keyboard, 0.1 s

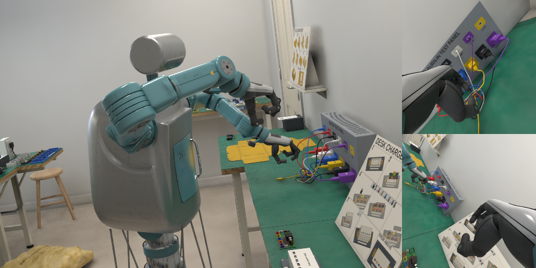R 152 252 1287, 22 97 13, 82 -26 50, 18, tips 17 24 106, 17 70 108, 7 43 74. L 274 527 1804, 24 97 4, -97 24 11, 7, tips 18 -31 106, 18 -63 108, 6 -43 74. Base. Camera 1424, -3 20 98, 99 15 0

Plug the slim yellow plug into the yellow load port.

R> x1 L> a4 f3 w7 k2 q6 j1 x1
